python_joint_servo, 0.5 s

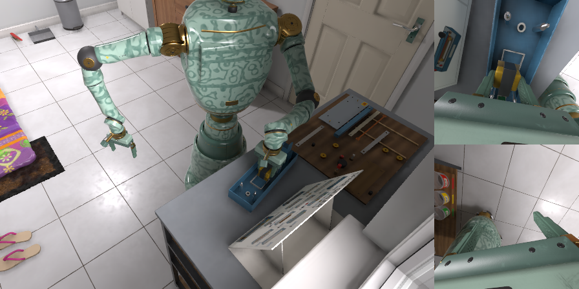R joints -24 85 -50 98 43 -17 88, 103 -523 682, 0 0 -100, -56 -83 0, 110. L joints 59 9 -58 79 94 -129 47, 501 46 880, 0 1 -100, -81 -59 0, 48. Torso joints 345. Base. Camera 1145 -341 1798, -65 18 -73, 24 97 3
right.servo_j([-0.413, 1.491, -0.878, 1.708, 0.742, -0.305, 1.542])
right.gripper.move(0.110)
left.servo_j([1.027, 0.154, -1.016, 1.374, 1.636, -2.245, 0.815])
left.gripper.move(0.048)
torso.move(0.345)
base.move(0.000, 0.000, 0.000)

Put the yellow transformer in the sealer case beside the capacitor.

right.servo_j([-0.414, 1.491, -0.878, 1.707, 0.740, -0.303, 1.542])
left.servo_j([0.998, 0.097, -1.023, 1.290, 1.526, -2.153, 0.735])
left.gripper.move(0.038)
